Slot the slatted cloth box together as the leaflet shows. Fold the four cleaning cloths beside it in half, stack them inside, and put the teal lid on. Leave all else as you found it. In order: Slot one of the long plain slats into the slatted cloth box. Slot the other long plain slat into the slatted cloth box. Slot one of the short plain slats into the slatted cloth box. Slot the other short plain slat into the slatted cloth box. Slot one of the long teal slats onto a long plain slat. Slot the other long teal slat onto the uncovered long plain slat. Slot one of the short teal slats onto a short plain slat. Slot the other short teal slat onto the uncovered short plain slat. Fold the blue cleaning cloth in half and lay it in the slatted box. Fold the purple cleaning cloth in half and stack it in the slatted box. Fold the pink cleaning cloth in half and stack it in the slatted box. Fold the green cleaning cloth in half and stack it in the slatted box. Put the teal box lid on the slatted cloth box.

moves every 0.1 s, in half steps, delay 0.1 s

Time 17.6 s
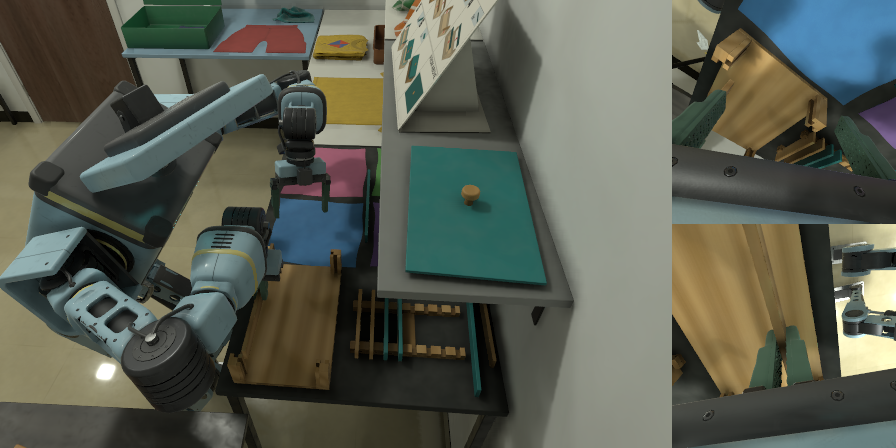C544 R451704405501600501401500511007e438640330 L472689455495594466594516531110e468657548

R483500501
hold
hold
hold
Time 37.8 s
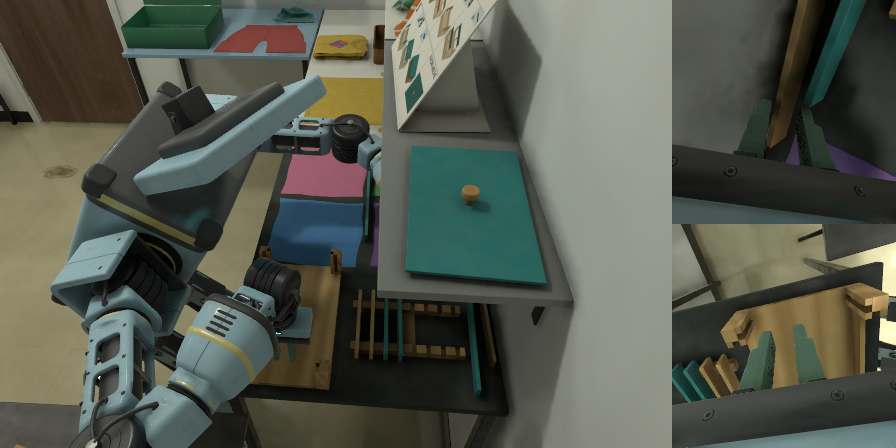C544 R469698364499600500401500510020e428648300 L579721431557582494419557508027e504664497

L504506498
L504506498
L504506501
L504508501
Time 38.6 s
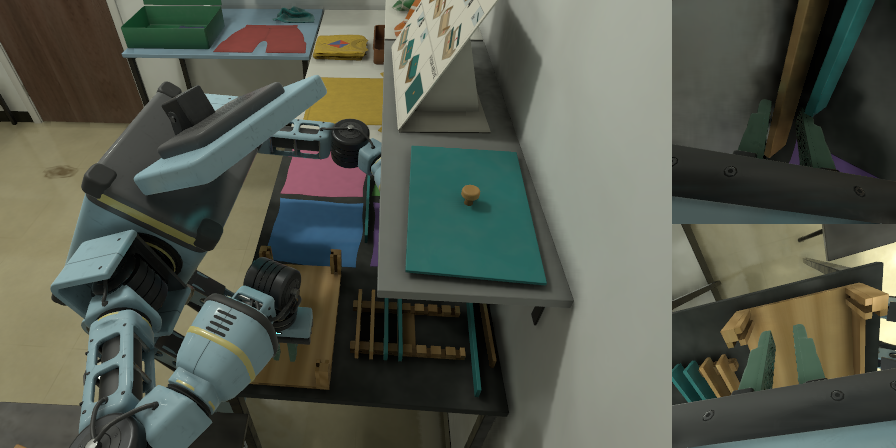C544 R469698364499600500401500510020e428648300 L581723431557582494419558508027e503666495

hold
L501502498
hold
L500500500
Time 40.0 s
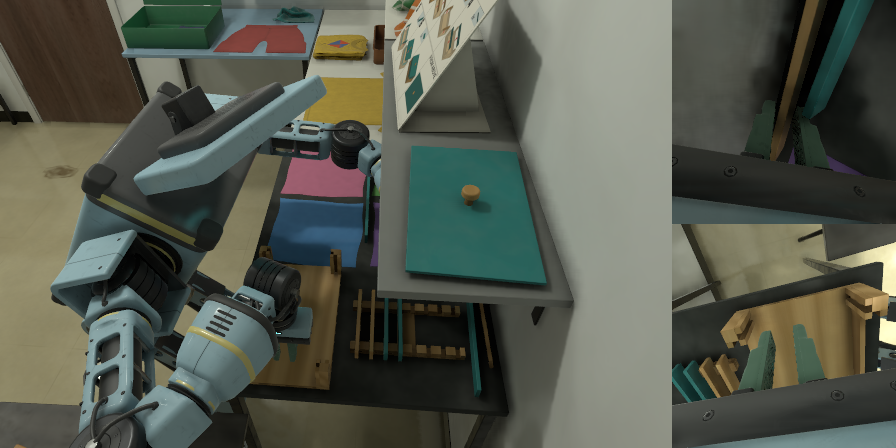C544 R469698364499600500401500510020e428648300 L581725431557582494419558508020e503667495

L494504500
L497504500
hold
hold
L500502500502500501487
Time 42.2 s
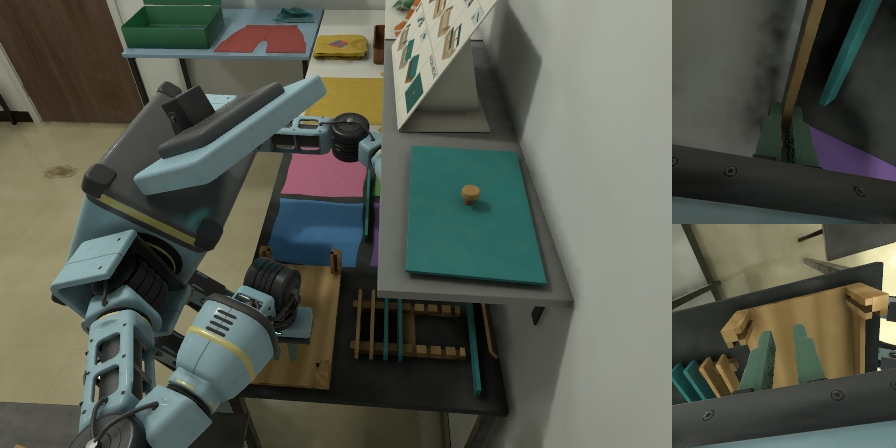C544 R469698364499600500401500510020e428648300 L580715431557582494418557508007e504662496

L500488500
L500490500
hold
hold
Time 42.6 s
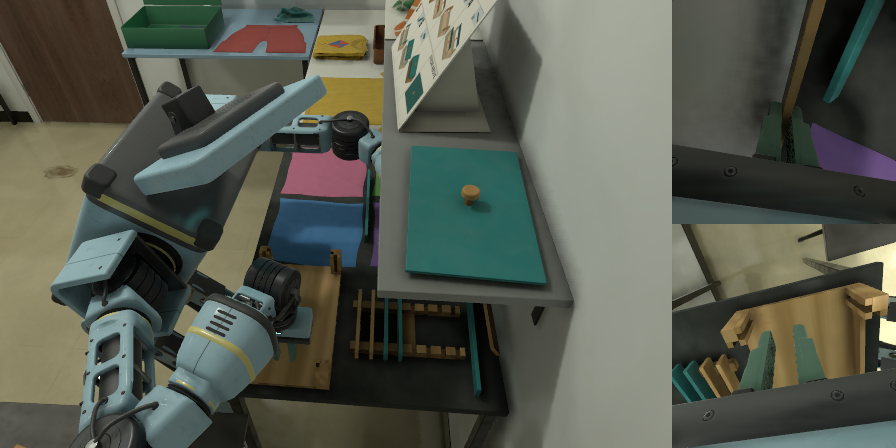C544 R469698364499600500401500510020e428648300 L581713431557582494418557508007e504661496

hold
L494498500
L487494499
L476490497
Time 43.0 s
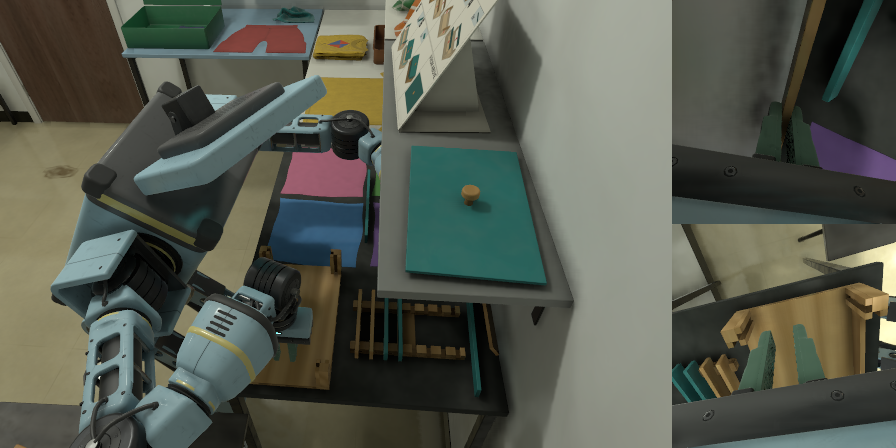C544 R469698364499600500401499510020e428648300 L580712431557582494418557508007e504661497

L463492497
L447494497
L434496493
L427498492500500503500
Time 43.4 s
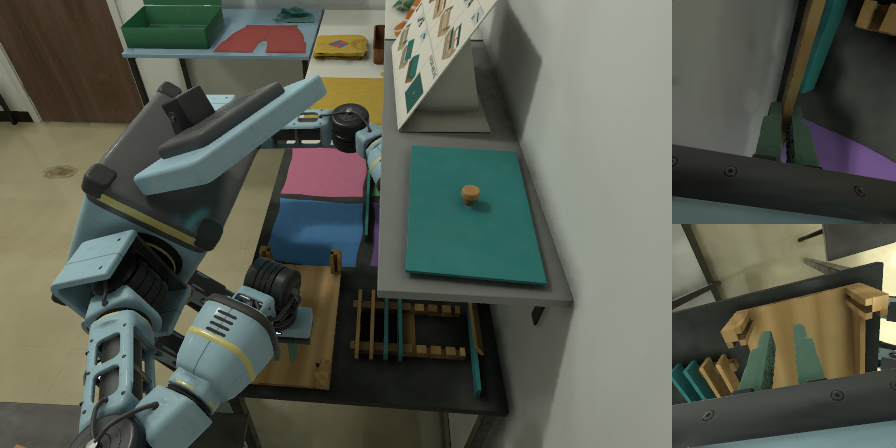C544 R469698364499600500401499510020e428648300 L570711430557582494418557508007e504659501

L423500491
L426498491
L426498491500500503500
L426498491
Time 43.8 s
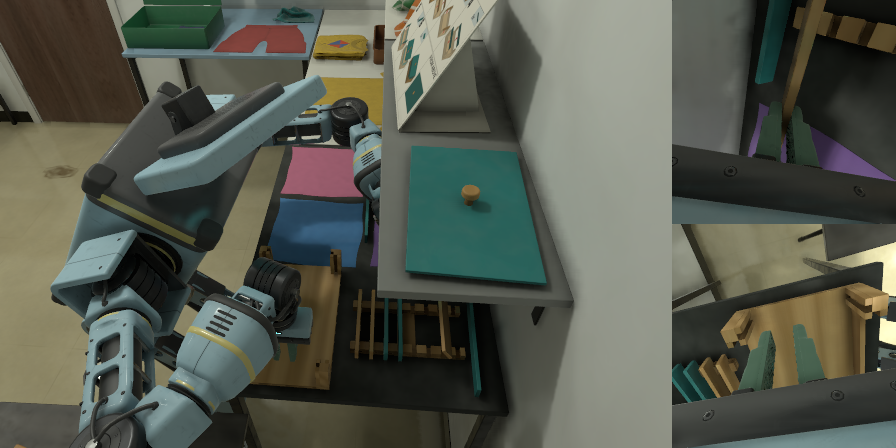C544 R469698364499600500401499510020e428648300 L553711428556583494418556508007e504657506

L426498491e499486502
L426498491502500501500
L426498491502500504500
L432492493501500508500
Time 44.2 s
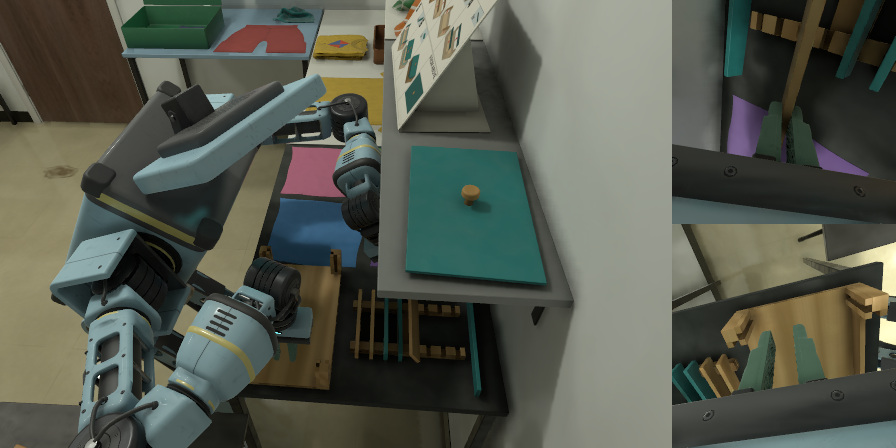C544 R469698364499600500401500510020e428647300 L536710426555584494417555509007e504654506

L439484494501500511500
L441480494501500511500
L443476493502500513500
L443476493501500514500
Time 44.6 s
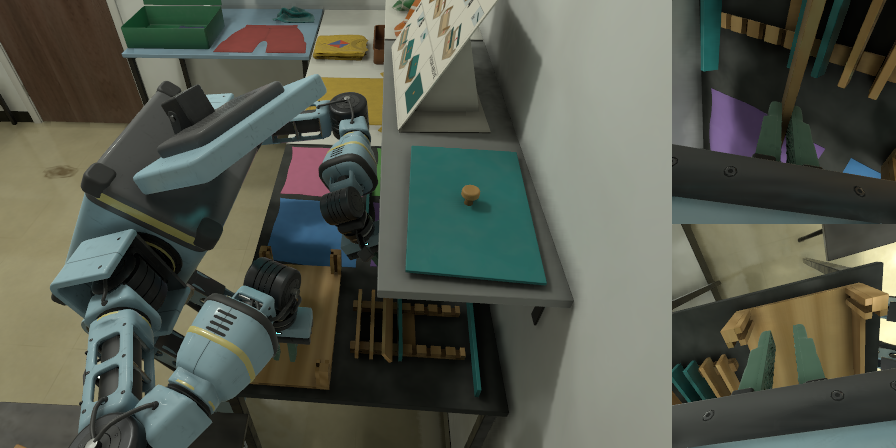C544 R469698364499600500401499510020e428648300 L523706425548588495413548509007e503653505

L444478494501500514500
L444482497503500518500
L446484498503500524500
L449486498503500527500
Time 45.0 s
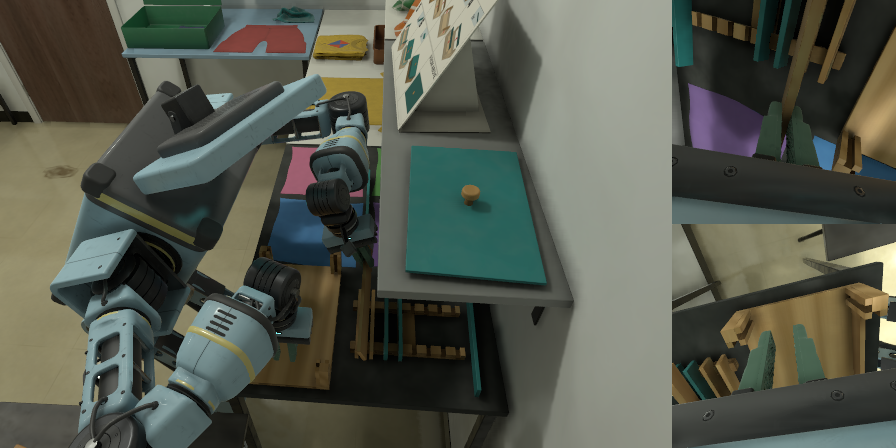C544 R469698364499600500401500510020e428648300 L510702424536593496407537510007e503650502

L449490501502500528500
L451498502502500528500
L454504505503500527500
L459508504502500525500e502508501
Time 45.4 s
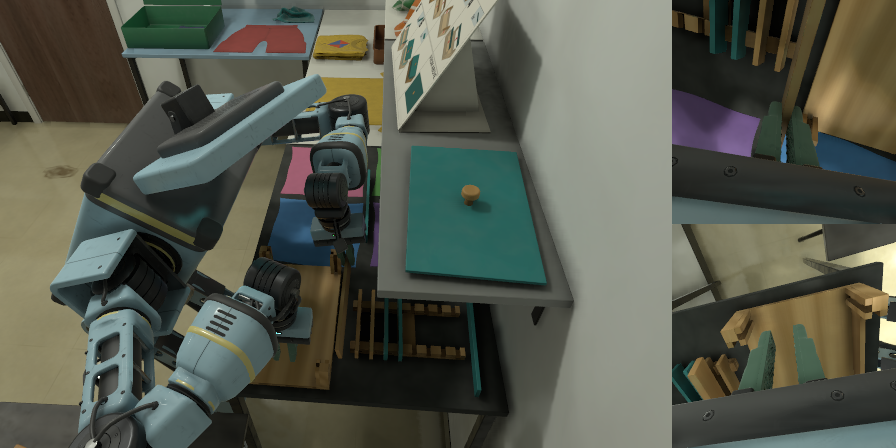C544 R469698364499600500401500510020e428647300 L499700424516599499402516510007e503651501

L468508504502500523500e502510501
L476504503501500517500
L482502503501500511500
hold
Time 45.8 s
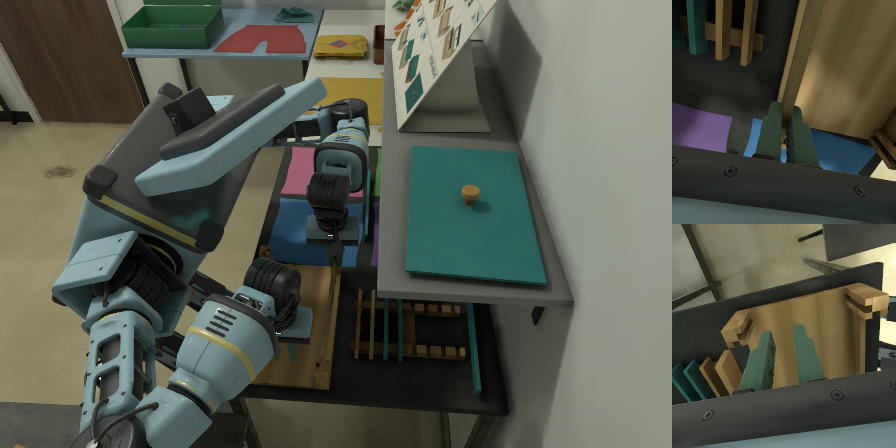C544 R469698364500600500401500510020e428648300 L492701425501600500401501510007e504654501

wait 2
L500502500
L499506502503498500500
L499508502506498500500
L499506502506500500500
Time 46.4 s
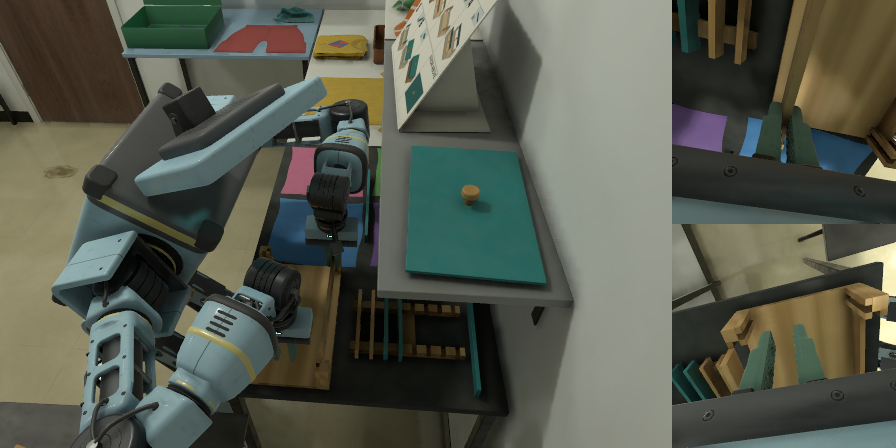C544 R469698364499600500401500510020e428648300 L491703425500600502400500509007e504655500

L499506502
hold
L500504500
L500504500
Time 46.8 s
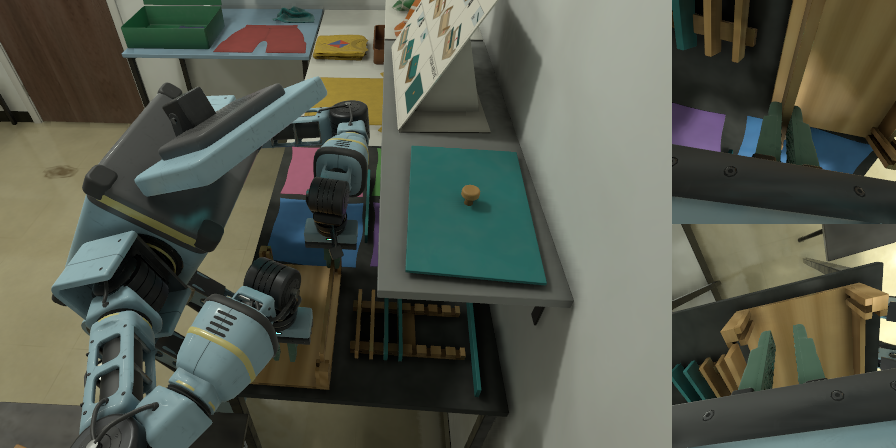C544 R469698364499600500401500510020e428648300 L491704425500600503400500510007e504655500

L500504500
L500504500
L500504500
L500504500
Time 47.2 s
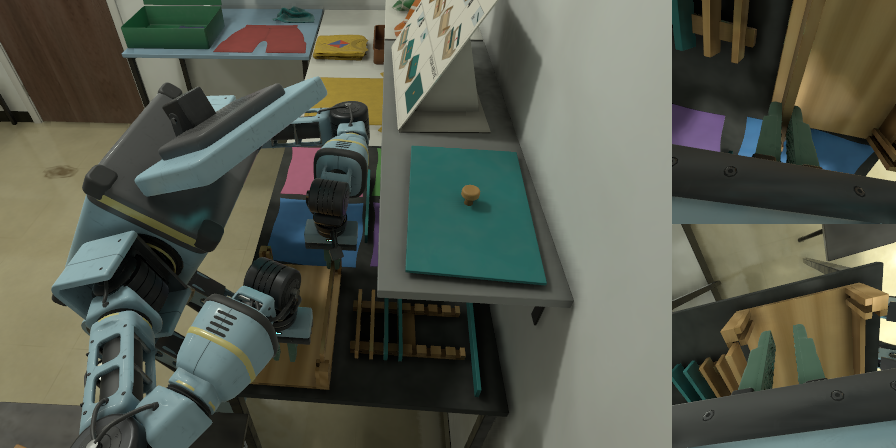C544 R469698364499600500401500510020e428648300 L491704425500600503400500510007e504655500

hold
L500502500
L500502500
hold
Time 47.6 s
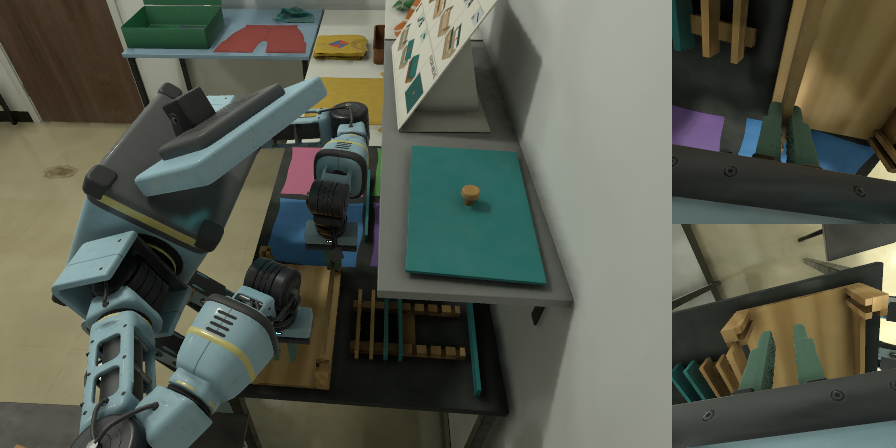C544 R469698364499600500401500510020e428648300 L491705425500600503400500510007e504656500

hold
L498500499
L500500497
L500500497
L500500497
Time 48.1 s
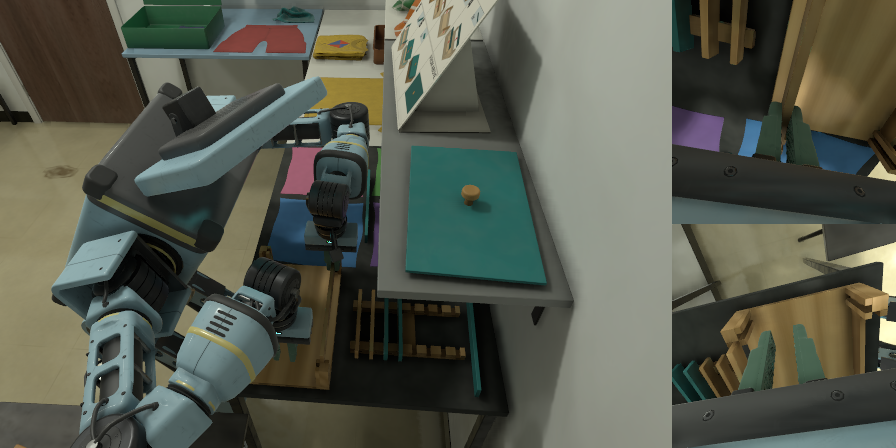C544 R469698364499600500401500510020e428648300 L491705425500600503400500510007e504656499

L500502497
L500504497
L500500500
L500498500
hold
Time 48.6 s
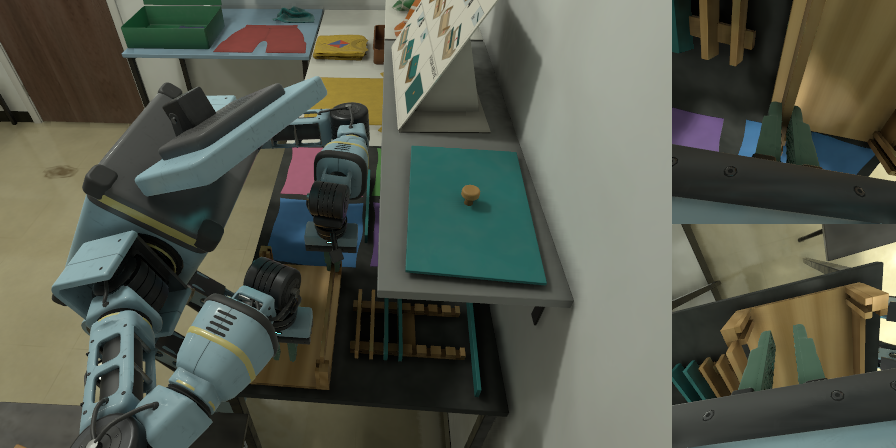C544 R469698364499600500401500510020e428648300 L491706425500600503400500510007e504656499

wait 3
L498500499
L498502499
L498504499497500500500
hold
L501504498497500500500
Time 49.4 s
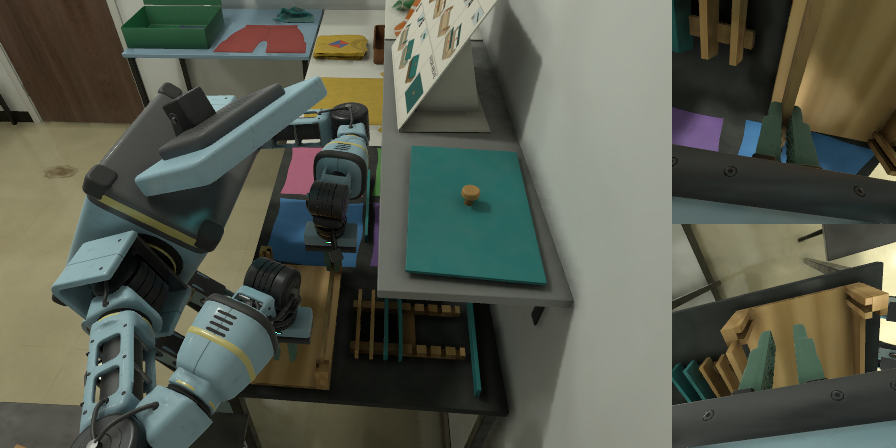C544 R469698364499600500401500510020e428648300 L491706425500600503400500509007e504656500

L501504498
L500504500497500500500
L500504500
L500506500497500500500
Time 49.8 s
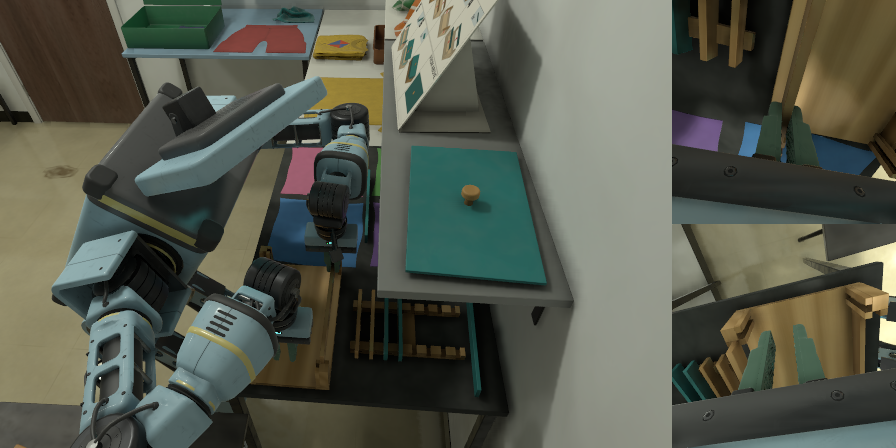C544 R469698364499600500401500510020e428648300 L491707425500600501400500510007e504657500

L500508500
L498508499
L498508499
L500508500
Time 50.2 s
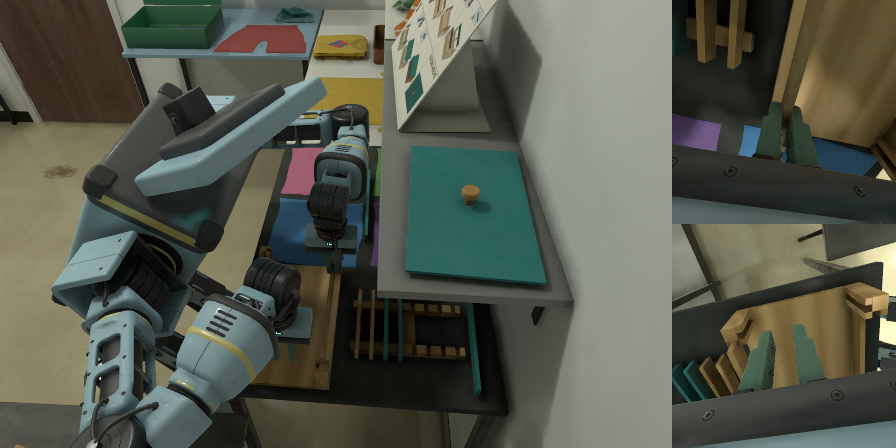C544 R469698364499600500401500510020e428648300 L491708425500600500400500510007e504658501

L500506500
hold
hold
L500502500
L500506500
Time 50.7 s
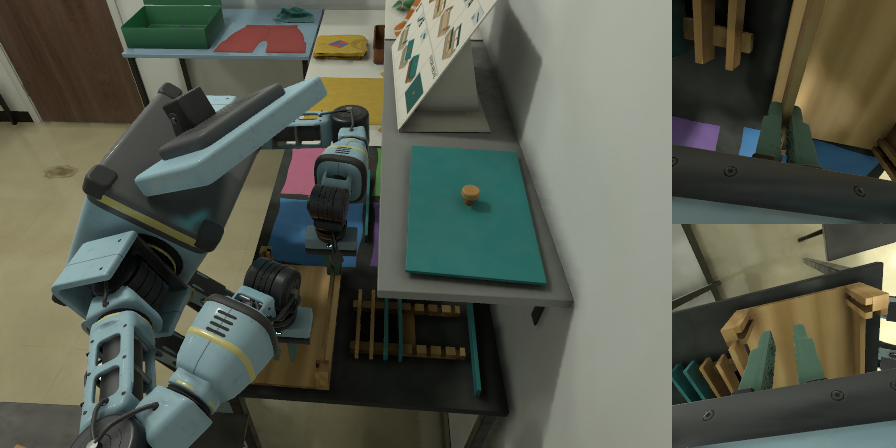C544 R469698364499600500401500510020e428648300 L491709425500600500400500510007e504659501

L500510500
L500512500
L500512500
L500512500
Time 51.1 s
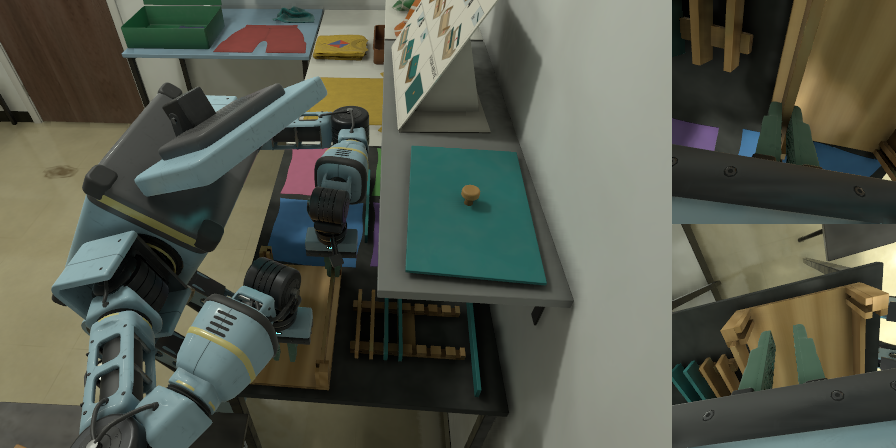C544 R469698364499600500401500510020e428648300 L491711425500600500400500510007e504660501

L500510500
L500510500
L500510500
L500510500
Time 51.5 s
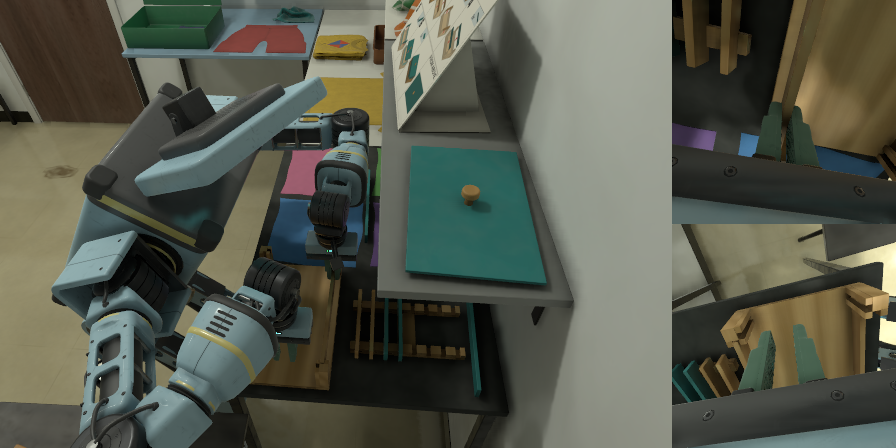C544 R469698364499600500401500510020e428648300 L491714425500600500400500510007e504661501

L500512500
L500512500
L500510500
L500510500
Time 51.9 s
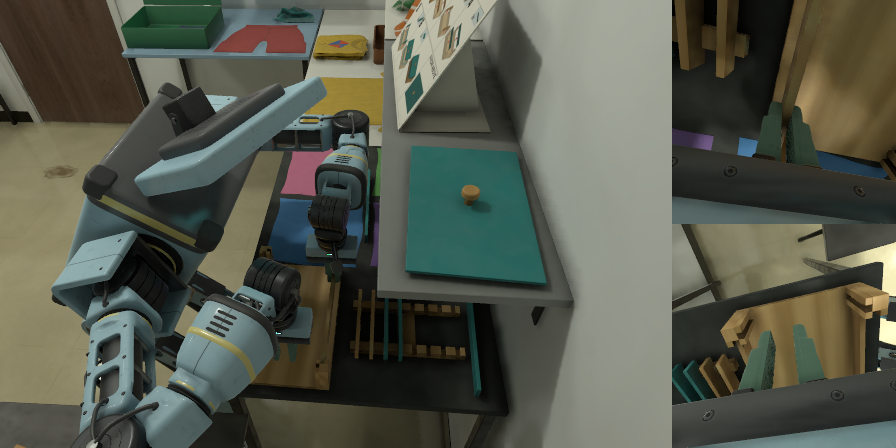C544 R469698364499600500401500510020e428648300 L491716425500600500400500510007e504663501

L500512500
L500512500
L500510500
L500510500
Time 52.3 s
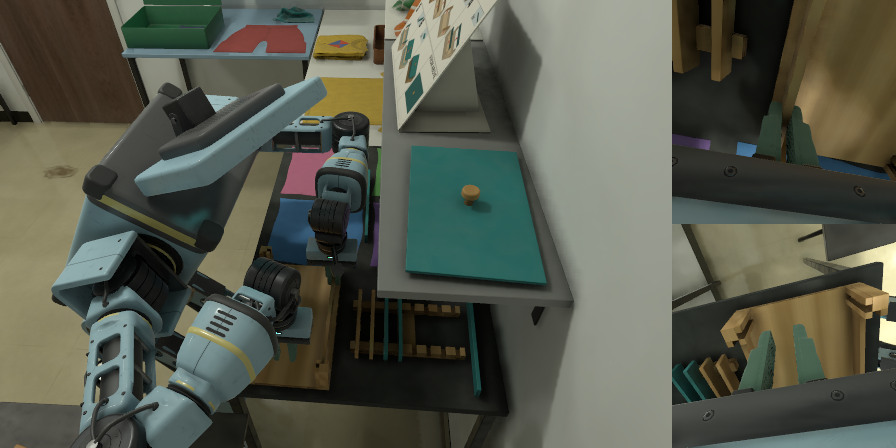C544 R469698364499600500401500510020e428648300 L491719425500600500400500510007e504664501

L500510500
L500510500
L500508500
L500508500
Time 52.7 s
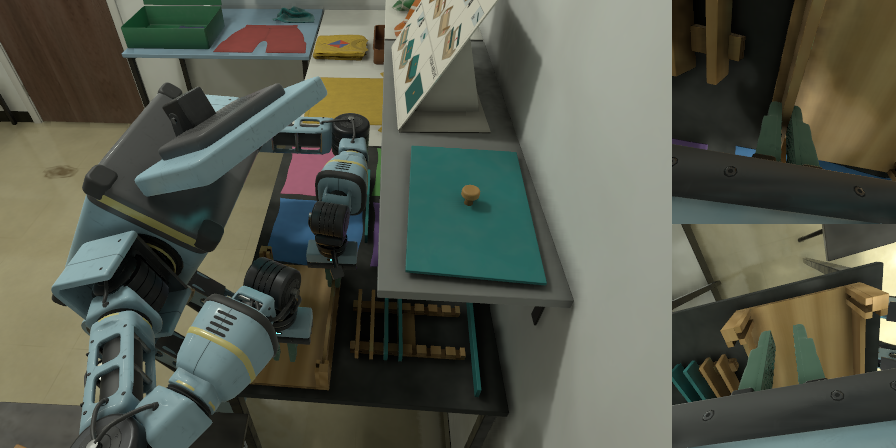C544 R469698364499600500401500510020e428648300 L491721425500600500400500510007e504665501

L500506500
L500506500
L500506500
L500508500
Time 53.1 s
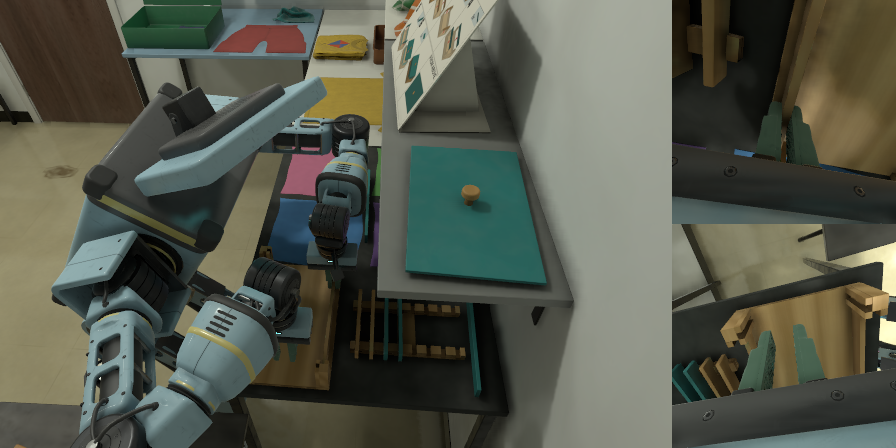C544 R469698364500600500401500510020e428648300 L491722425500600500400500510007e504666501

L500510500
L500500500
hold
hold
hold
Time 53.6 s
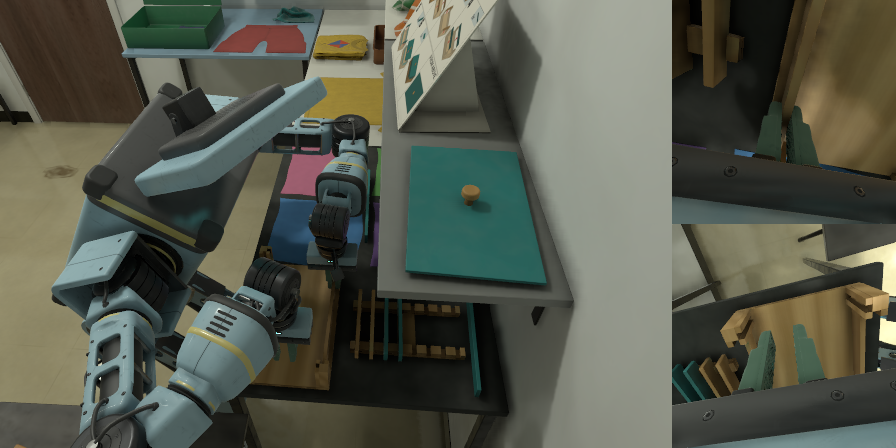C544 R469698364499600500401500510020e428648300 L491722425500600500400500510007e504666501

hold
hold
L500500500500500500513
hold
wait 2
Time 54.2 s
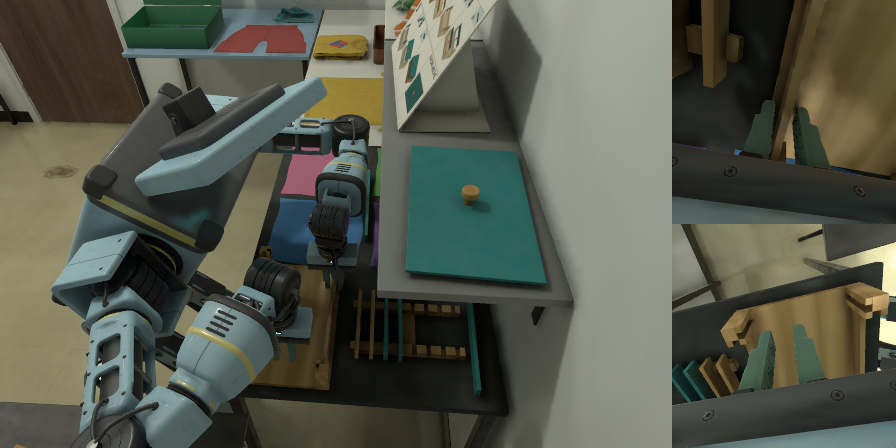C544 R469698364499600500401500510020e428648300 L491722425500600500400500510020e504666501

hold
hold
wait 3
R505502504 L500492500
R511504509 L500484500
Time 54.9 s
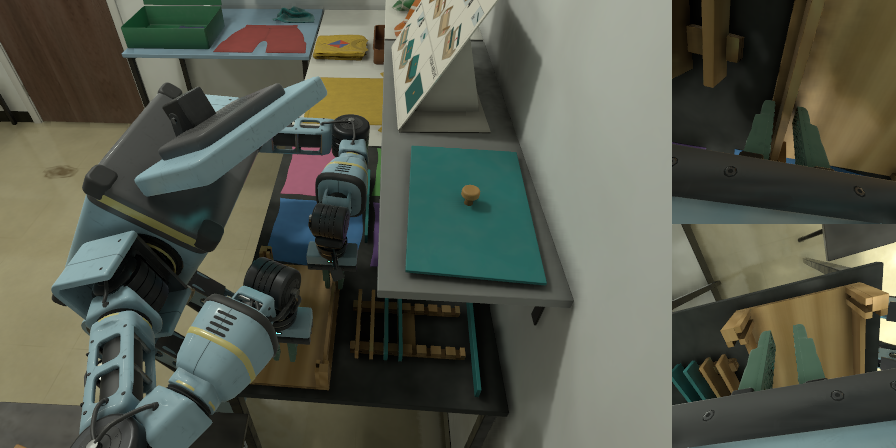C544 R469698364500600500401500510020e428648300 L491722425500600500400500510020e504666501

R517506514 L500474500
R521510518 L500464500
R526512522 L500456500
R529512525 L500452503
